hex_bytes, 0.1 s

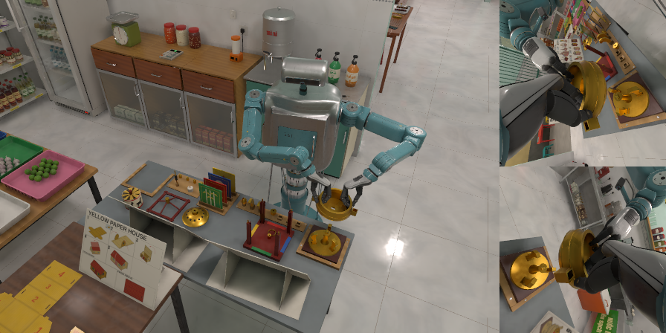R 293 1109 1091, -4 93 -37, 99 0 -11, 3, tips 13 37 124, 17 52 125, 4 57 126. L 426 1112 1074, -3 93 -37, 99 -1 -10, 2, tips 16 -38 124, 23 -52 125, 4 -58 125. Base. Camera 1404, 0 64 77, 100 1 0

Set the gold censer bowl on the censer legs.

8367F88878057E67FDFFF80080080080080080080080080082A7F28817F57E6804FFF800800800800800800800800800800800800
